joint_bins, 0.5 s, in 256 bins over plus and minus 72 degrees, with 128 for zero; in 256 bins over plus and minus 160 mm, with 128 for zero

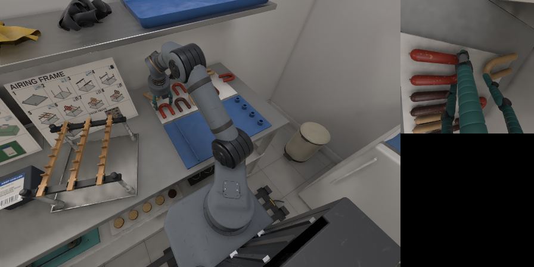R joints 35 -45 43 80 -16 46 -150, 707 -21 29, 30 0 -95, 48 86 15, 78. Torso joints 703. Base. Camera 4 132 668, 51 -30 -81, -50 -87 0

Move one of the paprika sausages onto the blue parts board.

128 127 124 130 126 130 129 139 128 128 128 128
